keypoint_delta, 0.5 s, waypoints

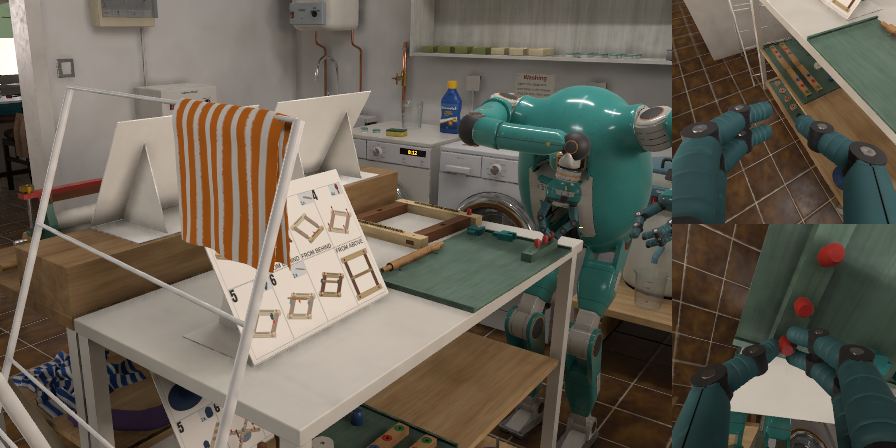R 572 527 1685, -14 99 3, -96 -15 25, 4, tips 0 -12 145, 12 11 146, -12 9 146. L 647 425 1345, -76 59 -28, -34 1 94, 20, tips 0 19 145, 12 -18 146, -12 -18 146. Base. Camera 577, 0 29 96, 100 0 0

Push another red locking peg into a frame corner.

R499480500496499501504501499t500506498i500494498m500495498 L500500500498500504502500496t500500500i500501500m500500500 B500500500
